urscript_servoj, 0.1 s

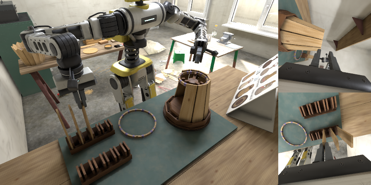R joints 99 110 -89 113 -89 100 16, 254 -513 202, 0 0 -100, -22 -97 0, 5. L joints 42 61 -67 127 9 5 -39, 393 37 233, 40 -92 0, 0 0 100, 26. Torso joints 469. Base. Camera 702 -682 568, -57 57 -59, 72 70 -1
servoj([1.7363, 1.9148, -1.5584, 1.9705, -1.5543, 1.7466, 0.2831]) # right
rq_move(243) # right
servoj([0.7292, 1.0687, -1.1724, 2.2243, 0.1565, 0.0916, -0.6764]) # left
rq_move(195) # left
set_torso([0.469])
set_base([0.000, 0.000, 0.0000])

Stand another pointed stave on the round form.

servoj([1.7389, 1.9111, -1.5400, 1.9679, -1.5468, 1.7658, 0.2840]) # right
rq_move(255) # right
set_base([0.000, 0.000, -0.0003])
